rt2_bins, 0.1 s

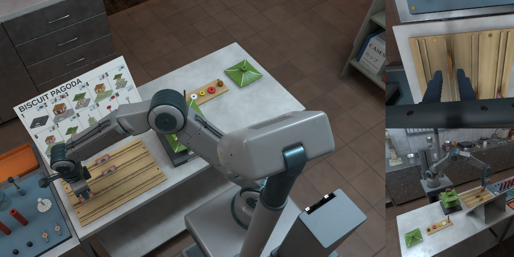R 415 469 72, 0 0 -100, 100 1 0, 24. Base. Camera -239 425 1195, 49 -30 -82, -53 -85 -1

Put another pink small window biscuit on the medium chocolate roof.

0 128 128 128 128 128 128 200 128 128 128
